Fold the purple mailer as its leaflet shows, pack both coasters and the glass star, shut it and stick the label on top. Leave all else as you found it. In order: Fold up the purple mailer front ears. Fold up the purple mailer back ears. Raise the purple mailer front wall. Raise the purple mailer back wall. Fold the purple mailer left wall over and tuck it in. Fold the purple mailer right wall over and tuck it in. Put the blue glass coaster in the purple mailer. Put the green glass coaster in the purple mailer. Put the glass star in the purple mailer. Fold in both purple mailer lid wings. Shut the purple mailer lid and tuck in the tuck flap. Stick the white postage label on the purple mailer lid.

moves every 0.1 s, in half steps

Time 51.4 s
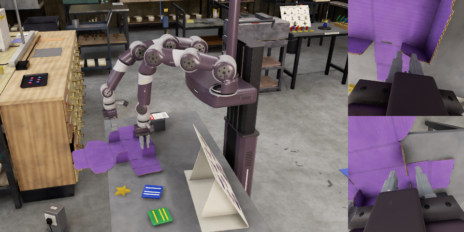C526 R413731678508600502466501594040e454623691 L460737638500600500594500534019e478613634

hold
hold
hold
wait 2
R503500500
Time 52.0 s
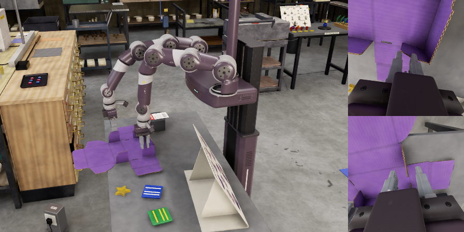C526 R413731678507600502466501594040e454623691 L460737638500600500594500534019e478613634

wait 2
R503498500
hold
R503508500499500501500
R503532500498500504500
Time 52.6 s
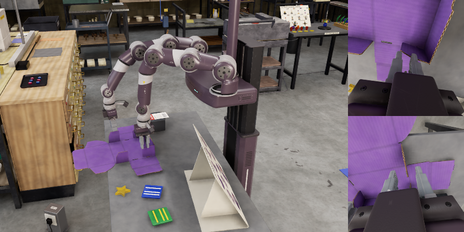C526 R413732678507600502466501594040e454624691 L460737638500600500594500534019e478613634

R506546500500500506490
R506540500
R503526500
hold
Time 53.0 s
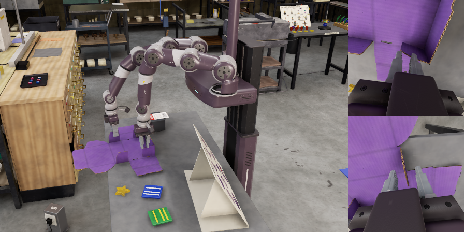C526 R414741678505600502466500594040e454631691 L460737638500600500594500534019e478613634

hold
hold
R503500500500500500470
hold
